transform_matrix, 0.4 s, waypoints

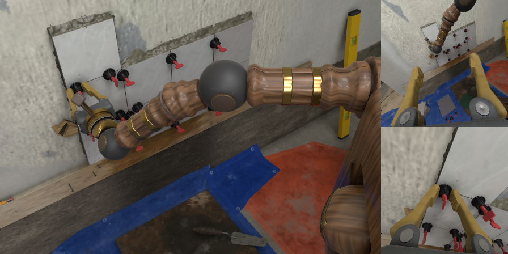R 734 -341 722, 70 -71 0, -71 -69 13, 23. L 378 101 795, 40 -92 -7, -92 -39 -7, 100. Camera 303 345 1373, 15 -68 -72, -98 -20 0
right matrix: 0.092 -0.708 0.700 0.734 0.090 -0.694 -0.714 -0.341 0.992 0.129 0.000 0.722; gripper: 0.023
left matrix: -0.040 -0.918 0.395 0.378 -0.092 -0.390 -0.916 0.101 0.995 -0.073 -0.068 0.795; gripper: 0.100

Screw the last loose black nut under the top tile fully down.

right matrix: -0.332 -0.631 0.701 0.732 -0.328 -0.619 -0.713 -0.338 0.884 -0.467 -0.001 0.725; gripper: 0.010
left matrix: -0.041 -0.917 0.396 0.378 -0.091 -0.391 -0.916 0.101 0.995 -0.074 -0.068 0.795
